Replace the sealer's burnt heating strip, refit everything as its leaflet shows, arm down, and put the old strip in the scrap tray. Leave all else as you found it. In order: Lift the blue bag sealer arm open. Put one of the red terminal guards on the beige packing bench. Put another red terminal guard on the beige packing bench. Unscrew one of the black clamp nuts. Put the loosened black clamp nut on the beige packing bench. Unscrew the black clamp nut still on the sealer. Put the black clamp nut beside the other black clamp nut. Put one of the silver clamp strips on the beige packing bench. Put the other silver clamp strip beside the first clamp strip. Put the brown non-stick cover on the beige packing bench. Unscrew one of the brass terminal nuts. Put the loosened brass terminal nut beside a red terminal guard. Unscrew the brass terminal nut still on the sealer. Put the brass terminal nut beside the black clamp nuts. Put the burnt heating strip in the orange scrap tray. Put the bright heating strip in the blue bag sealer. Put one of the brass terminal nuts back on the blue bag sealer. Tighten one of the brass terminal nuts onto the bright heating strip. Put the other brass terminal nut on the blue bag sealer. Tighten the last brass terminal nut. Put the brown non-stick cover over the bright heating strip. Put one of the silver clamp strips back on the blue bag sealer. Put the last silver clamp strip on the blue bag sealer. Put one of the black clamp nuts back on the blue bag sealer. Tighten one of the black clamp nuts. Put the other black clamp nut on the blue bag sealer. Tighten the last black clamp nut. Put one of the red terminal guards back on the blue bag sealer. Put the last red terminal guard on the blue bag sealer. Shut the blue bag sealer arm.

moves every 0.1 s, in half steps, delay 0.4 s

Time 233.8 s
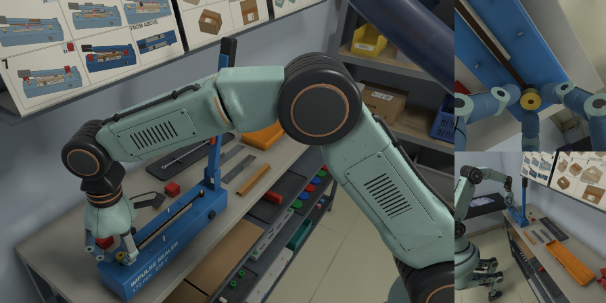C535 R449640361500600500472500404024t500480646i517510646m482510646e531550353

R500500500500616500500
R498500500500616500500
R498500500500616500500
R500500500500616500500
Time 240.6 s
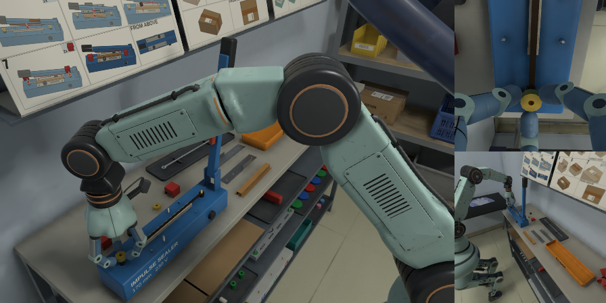C535 R449640361500600500537500407021t500482646i516509645m483509646e531550353

R500500500500612500500t500498501i501501501
R500500500500612500500i501501501
R500500500500612500500t500499501m500501501
R500500500500612500500
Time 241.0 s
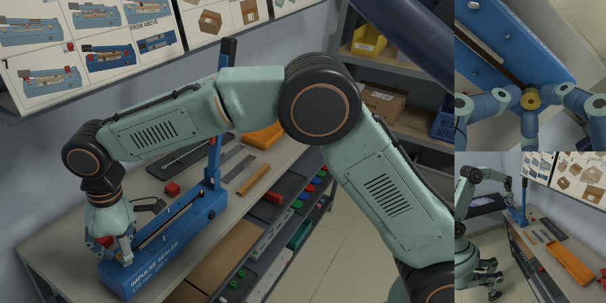C535 R449640361499600500454500411022t500481646i516509646m483509646e531550353

R500500500500612500500i501500500
R500500500500612500500
R500500500500612500500
R500500500500612500500
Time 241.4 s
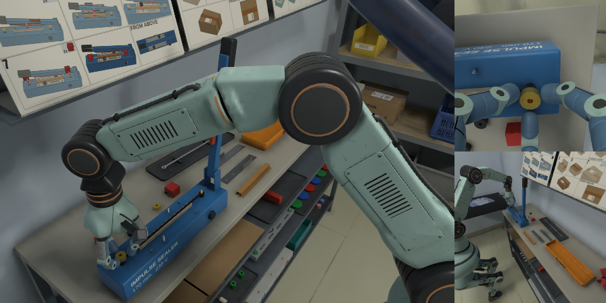C535 R449640361499600500403499476025t500480647i517510647m482510647e531550353

R500500500500612500500
R500500500500614500500
R500500500500612500500
R500500500500612500500
